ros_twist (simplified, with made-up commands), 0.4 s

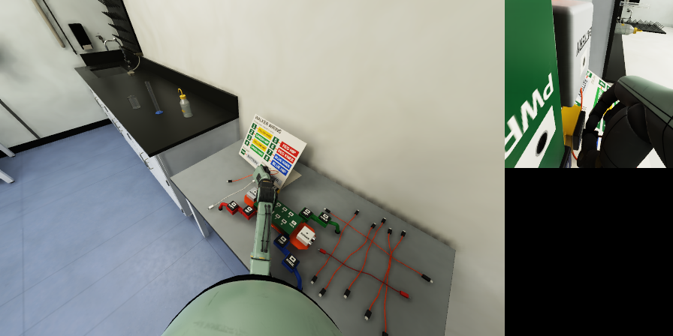R 761 -96 90, 65 -58 -49, 71 70 10, 0, tips 21 42 128, 26 69 131, 8 54 76, -14 51 68. Base. Head 0 44. Camera 112 0 772, 72 0 -69, 0 -100 0

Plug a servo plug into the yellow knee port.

twist: {linear: {x: -0.001, y: 0.000, z: 0.003}, angular: {x: 0.00, y: 0.00, z: 0.00}}
gripper: {position: 0.000}
thumb: {thumb_x: 0.001, thumb_y: -0.004, thumb_z: 0.003}
index: {index_x: -0.003, index_y: 0.005, index_z: 0.003}
middle: {middle_x: 0.000, middle_y: 0.000, middle_z: 0.000}
ring: {ring_x: 0.000, ring_y: 0.000, ring_z: 0.000}
cmd_vel: {linear: {x: 0.000, y: 0.000}, angular: {z: 0.000}}
head: {pan: 0.00, tilt: 0.00}
